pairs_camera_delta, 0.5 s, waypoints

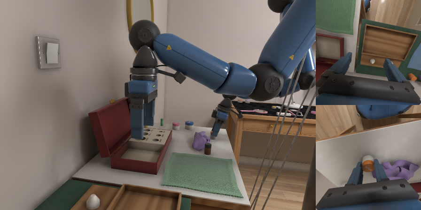R 300 146 1095, -27 93 26, -21 20 -96, 34. L -37 57 536, -3 98 21, -22 20 -96, 94. Base. Camera 404, 3 -98 -21

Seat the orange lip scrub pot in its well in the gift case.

R: position x=-1 y=-32 z=-7 rotation rx=+0.0 ry=+0.0 rz=+0.1 grip=-4 | L: position x=+0 y=+0 z=+0 | base forward=+0 left=+0 turn_left=+0.0
